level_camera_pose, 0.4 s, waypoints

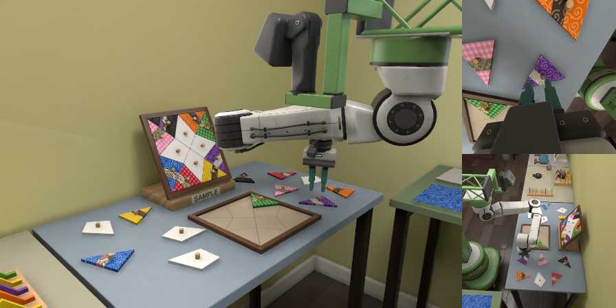R 275 393 1068, 0 100 0, 95 0 -32, 25. Base. Camera 1290, 0 26 97, 100 0 0
R569598517500600500595500468025 B500500500

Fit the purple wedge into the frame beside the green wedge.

R572600517500600500593500462025
